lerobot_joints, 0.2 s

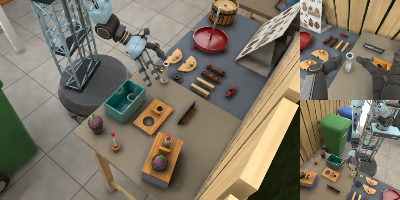R joints 62 47 17 133 131 49 -101, 600 -298 135, 85 6 -52, 9 -100 3, 37, tips 0 -32 175, 30 124 157, 0 27 178, -30 124 157. Torso joints 620. Camera 775 -1031 901, -17 55 -82, 95 32 2
{"j1.pos": 62.0, "j2.pos": 47.4, "j3.pos": 17.3, "j4.pos": 133.5, "j5.pos": 131.1, "j6.pos": 48.6, "j7.pos": -101.4, "grip.pos": 24, "thumb_x.pos": 0.0, "thumb_y.pos": -32.4, "thumb_z.pos": 175.4, "index_x.pos": 30.3, "index_y.pos": 124.3, "index_z.pos": 157.3, "middle_x.pos": 0.0, "middle_y.pos": 27.4, "middle_z.pos": 178.0, "ring_x.pos": -30.3, "ring_y.pos": 124.3, "ring_z.pos": 157.3, "t1.pos": 619.7}

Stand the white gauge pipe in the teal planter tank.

{"j1.pos": 60.6, "j2.pos": 49.2, "j3.pos": 16.9, "j4.pos": 132.0, "j5.pos": 132.5, "j6.pos": 49.0, "j7.pos": -102.2, "grip.pos": 22, "thumb_x.pos": 0.0, "thumb_y.pos": -31.4, "thumb_z.pos": 175.4, "index_x.pos": 30.3, "index_y.pos": 124.8, "index_z.pos": 156.6, "middle_x.pos": 0.0, "middle_y.pos": 25.4, "middle_z.pos": 176.9, "ring_x.pos": -30.3, "ring_y.pos": 124.8, "ring_z.pos": 156.6, "t1.pos": 619.8}
